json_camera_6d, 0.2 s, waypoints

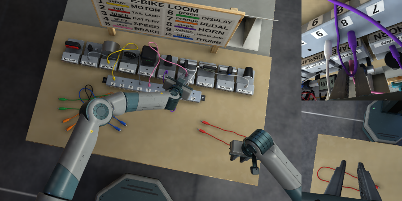R 358 240 1250, -2 39 92, -98 -18 5, 28. L 172 -119 1492, 35 -45 82, -88 -47 12, 12. Base. Camera 2308, -1 -22 -98
{"right": {"position": [0.358, 0.240, 1.250], "rotation": [-0.187, 0.904, -0.384, -0.982, -0.180, 0.053], "gripper": 0.028}, "left": {"position": [0.172, -0.119, 1.492], "rotation": [-0.331, 0.761, 0.557, -0.877, -0.466, 0.116], "gripper": 0.012}, "base": [0.000, 0.000, 0.000]}

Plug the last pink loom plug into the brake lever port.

{"right": {"position": [0.358, 0.240, 1.250], "rotation": [-0.187, 0.904, -0.385, -0.982, -0.180, 0.053], "gripper": 0.028}, "left": {"position": [0.171, -0.114, 1.506], "rotation": [-0.332, 0.763, 0.556, -0.876, -0.467, 0.118], "gripper": 0.000}, "base": [0.000, 0.000, 0.000]}
